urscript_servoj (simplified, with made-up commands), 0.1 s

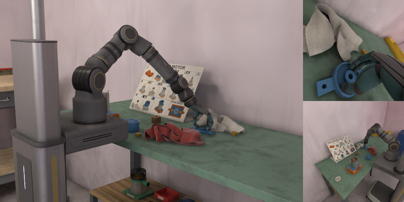R joints -15 48 -35 101 -11 12 59, 537 -173 24, 0 0 -100, 59 -81 0, 36, tips 13 15 104, 20 64 105, 6 64 105. Torso joints 591. Base. Camera -707 -1181 463, 67 72 -20, 73 -68 1
servoj([-0.2588, 0.8309, -0.6049, 1.7578, -0.1855, 0.2039, 1.0338])
rq_move(142)
set_thumb([0.013, 0.015, 0.104])
set_index([0.020, 0.064, 0.105])
set_middle([0.006, 0.064, 0.105])
set_torso([0.591])
set_base([0.000, 0.000, 0.0000])

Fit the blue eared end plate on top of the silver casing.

servoj([-0.2562, 0.8332, -0.6024, 1.7549, -0.1849, 0.2042, 1.0331])
rq_move(162)
set_thumb([0.013, 0.020, 0.104])
set_index([0.020, 0.060, 0.105])
set_middle([0.005, 0.058, 0.105])
set_base([0.000, 0.000, 0.0001])
